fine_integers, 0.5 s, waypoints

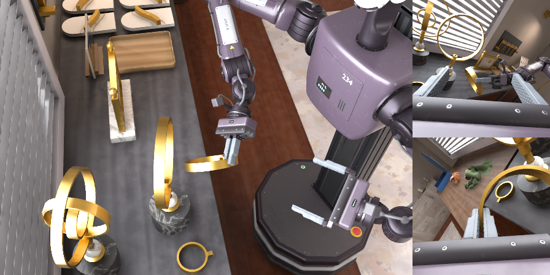R 481 -8 206, 63 69 -37, 40 -69 -61, 7. L 417 218 359, 50 -86 -8, -77 -48 42, 110. Camera 875 539 1223, -30 -51 -81, -87 49 1
48094,-825,20570,-20931,-1277,-10225,662,41723,21789,35881,17256,-5398,12350,11000

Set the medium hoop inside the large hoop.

48331,3604,28570,-16702,-3954,-13758,18,41782,21754,35844,17220,-5419,12362,11000
